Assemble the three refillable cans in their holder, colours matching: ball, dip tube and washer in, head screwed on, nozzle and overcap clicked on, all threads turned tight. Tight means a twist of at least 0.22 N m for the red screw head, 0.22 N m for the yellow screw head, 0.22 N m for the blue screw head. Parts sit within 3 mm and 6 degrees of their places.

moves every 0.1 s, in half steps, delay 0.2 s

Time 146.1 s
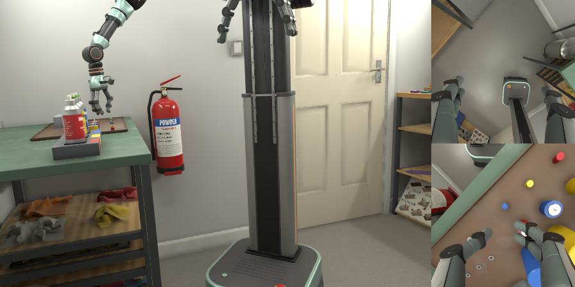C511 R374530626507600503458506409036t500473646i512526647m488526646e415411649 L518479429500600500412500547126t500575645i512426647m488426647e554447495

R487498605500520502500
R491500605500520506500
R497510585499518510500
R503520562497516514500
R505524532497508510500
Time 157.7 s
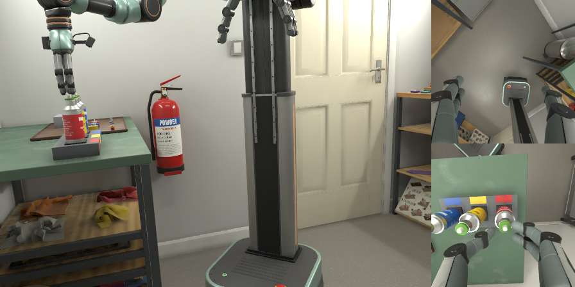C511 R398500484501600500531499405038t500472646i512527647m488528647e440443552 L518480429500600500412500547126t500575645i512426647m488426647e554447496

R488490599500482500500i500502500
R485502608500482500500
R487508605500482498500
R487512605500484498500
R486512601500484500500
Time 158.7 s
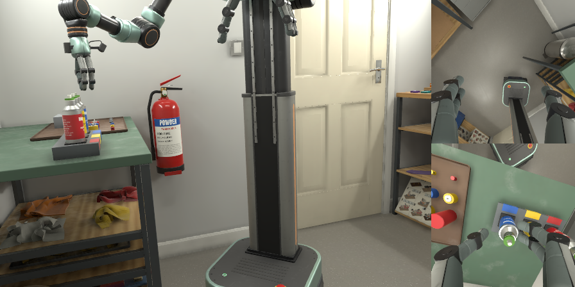C511 R389504539501600499561499421048t500467645i512532646m488532647e429454607 L518479430500600500412500547126t500575645i512426647m488426647e554447496

R472538595500490500500
R473540590502492500500
R471542591502492502500
R471544589500490502500
R473550587500490502500
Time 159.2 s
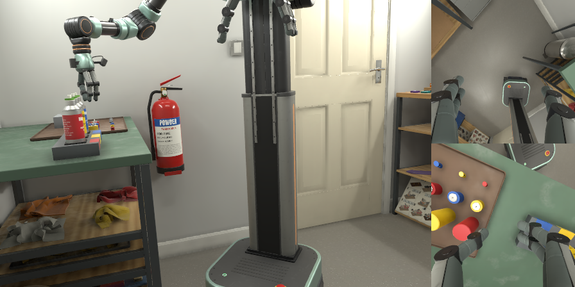C511 R381516564501600500568500427048t500467645i512532646m488532647e422442629 L518479429500600500412500547126t500575645i512426647m488426647e554447496

R480556570500492502500
R486558551500492502500
R496546526
R501530508
R502514500
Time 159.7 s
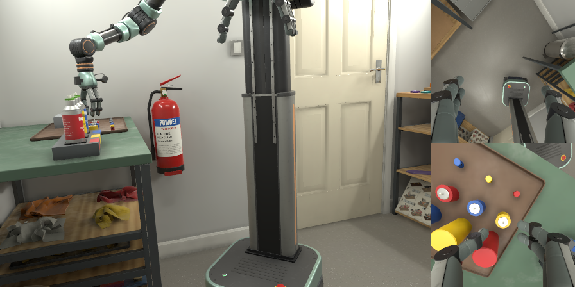C511 R377530578500600500573500431048t500467645i512532646m488532647e424440635 L518479430500600500412500547126t500575645i512426647m488426647e554447495

hold
hold
hold
hold
hold
R504496500
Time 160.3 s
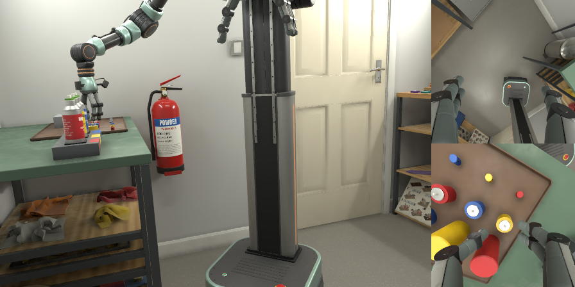C511 R377531578500600500573500431048t500467645i512532646m488532647e425442634 L518479429500600500412500547126t500575645i512426647m488426647e554447496

hold
hold
hold
R502520500
R502544500
R504548500
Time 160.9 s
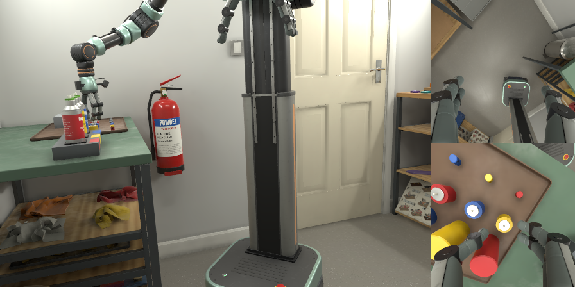C511 R377531578500600500573500431048t500467645i512532646m488532647e426443633 L518479429500600500412500547126t500575645i512426647m488426647e554447496

R504538500
R504522500
hold
hold
hold
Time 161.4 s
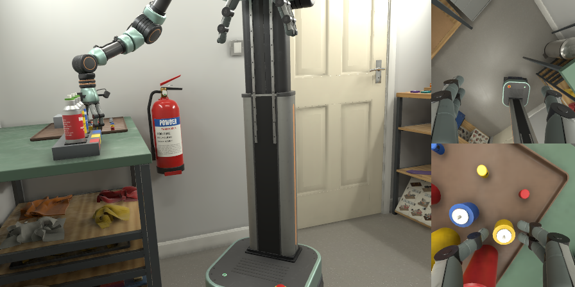C511 R377542578500600500573500431048t500467645i512532646m488532647e429449628 L518479429500600500412500547126t500575645i512426647m488426647e554447496

Rt500505500i500495500m500495500
hold
Rt500505500i500495500m500495500
Rt500505500i500495500m500495500
Rt500505500i500495500m500495500
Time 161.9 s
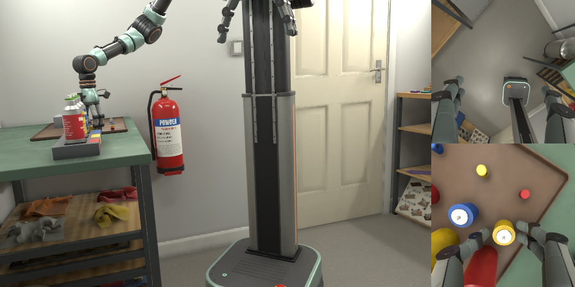C511 R377542578500600500573500431041t500470645i512528646m488528647e429449628 L518479429500600500412500547126t500575645i512426647m488426647e554447496

Rt500505500i500495500m500495500
Rt500505500i500495500m500495500
Rt500499500i500500501m500495500
Rt500507498i500495499m500495499
Rt500515495i500490497m500490497
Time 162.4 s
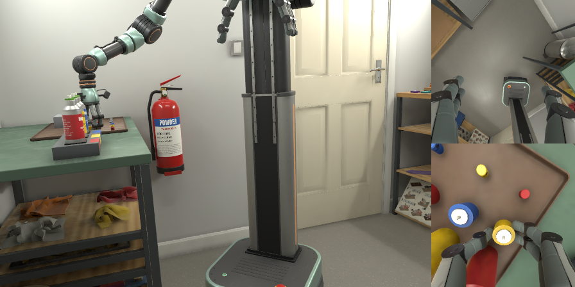C511 R377541578500600500573500431031t500475646i512523647m488523647e429449628 L518479429500600500412500547126t500575645i512426647m488426647e554447496

Rt500521492i500485495m500486495
hold
R502486502t500520493i500484495m500484495
R502466502
R503446494500492500500m500484494
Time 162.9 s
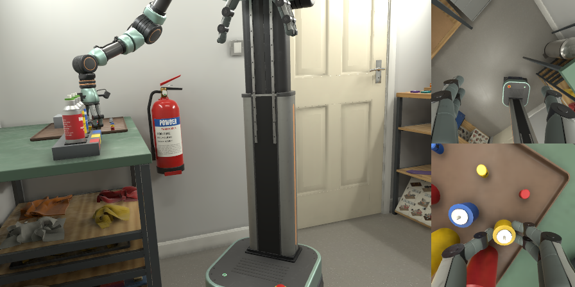C511 R377540578500600500573500431027t500478645i512522647m488522647e429448628 L518479429500600500412500547126t500575645i512426647m488426647e554447496

R506434477500476500500
R513430459500466498500
R517430442500464498500
R520432426500462500500
R524436420500462500500
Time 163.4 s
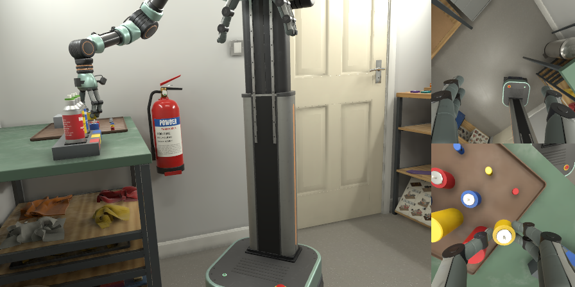C511 R379522568500600500588500452027t500477645i512522647m488522647e424443631 L518479430500600500412500547126t500575645i512426647m488426647e554447496

R525434416500462500500
R525434416500464500500
R525436414500464500500
R527438412498464500500
R525442410498464500500
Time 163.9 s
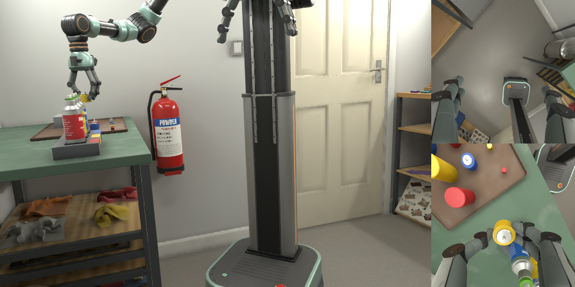C511 R385506544500600500599500485027t500477645i512522647m488522647e425450615 L518479429500600500412500547126t500575645i512426647m488426647e554447496

R523448408500464500500
R522458404500464500500
R522468400498462500500
R518480400498462500500
R516492406500464502500
